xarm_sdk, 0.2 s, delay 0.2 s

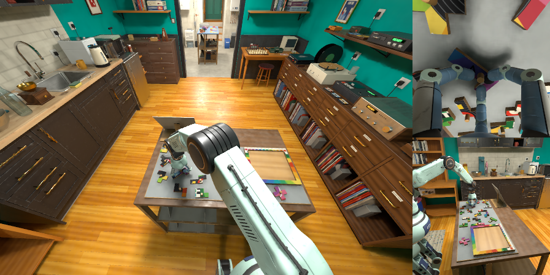R 476 376 829, 0 1 -100, 77 -64 0, 25, tips 0 -21 133, 18 10 133, -18 10 133. Base. Camera 50 212 1563, 70 2 -72, 3 -100 0
arm.set_servo_cartesian([476.1, 376.1, 829.3, -180.0, -0.5, 50.4])
arm.set_gripper_position(152)
arm.move_thumb(0.0, -20.9, 132.9)
arm.move_index(17.7, 10.0, 132.5)
arm.move_middle(-18.0, 10.3, 132.6)
base.move(0.0, 0.0, 0.0)

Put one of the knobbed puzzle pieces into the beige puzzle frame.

arm.set_servo_cartesian([476.1, 376.1, 822.0, -180.0, -0.5, 50.4])
arm.set_gripper_position(150)
arm.move_thumb(0.0, -21.1, 132.3)
arm.move_index(17.6, 10.2, 132.6)
arm.move_middle(-18.3, 10.4, 132.8)
base.move(-0.1, 0.1, 0.0)
